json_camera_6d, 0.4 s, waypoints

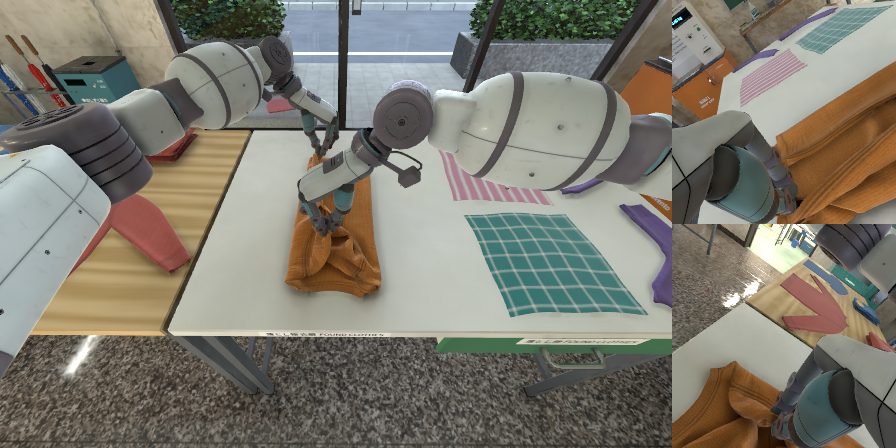R -19 2 529, -1 66 75, -100 -1 0, 0, tips 21 49 154, 31 65 156, 5 63 154. L -43 -228 776, 1 67 74, -100 0 2, 0, tips 21 -50 154, 31 -62 155, 6 -63 154. Base. Head 0 48. Camera 1275, 0 -67 -74
{"right": {"position": [-0.019, 0.002, 0.529], "rotation": [-0.003, 0.750, -0.662, -1.000, -0.007, -0.004], "gripper": 0.000, "thumb": [0.021, 0.049, 0.154], "index": [0.031, 0.065, 0.156], "middle": [0.005, 0.063, 0.154]}, "left": {"position": [-0.043, -0.228, 0.776], "rotation": [-0.008, 0.740, -0.672, -1.000, 0.004, 0.016], "gripper": 0.000, "thumb": [0.021, -0.050, 0.154], "index": [0.031, -0.062, 0.155], "middle": [0.006, -0.063, 0.154]}, "base": [0.000, 0.000, 0.000], "head": [0.003, 0.838]}

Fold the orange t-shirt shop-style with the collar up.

{"right": {"position": [-0.009, 0.010, 0.536], "rotation": [-0.003, 0.750, -0.661, -1.000, -0.008, -0.005], "gripper": 0.000, "thumb": [0.025, 0.085, 0.137], "index": [0.028, 0.039, 0.144], "middle": [0.007, 0.053, 0.149]}, "left": {"position": [-0.037, -0.224, 0.779], "rotation": [-0.007, 0.741, -0.672, -1.000, 0.005, 0.016], "gripper": 0.000, "thumb": [0.025, -0.086, 0.138], "index": [0.028, -0.041, 0.144], "middle": [0.007, -0.052, 0.148]}, "base": [0.000, 0.000, 0.000], "head": [0.003, 0.838]}
